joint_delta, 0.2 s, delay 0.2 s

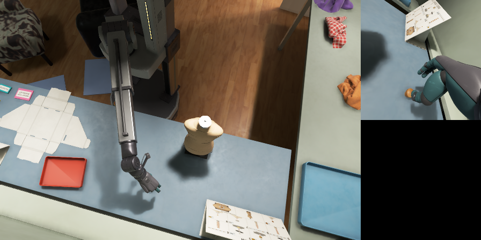R joints -40 85 234 25 -57 -44, 604 573 867, 0 0 -100, 24 97 0, 46, tips 15 17 122, 24 78 123, 7 78 123, -9 32 79, -18 32 70. Torso joints 627. Base. Camera 635 755 2178, -29 -18 -94, -52 86 0

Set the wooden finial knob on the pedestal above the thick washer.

R517462521521522451501t500500500i500500500m500500500r500500500l500500500 B500500500
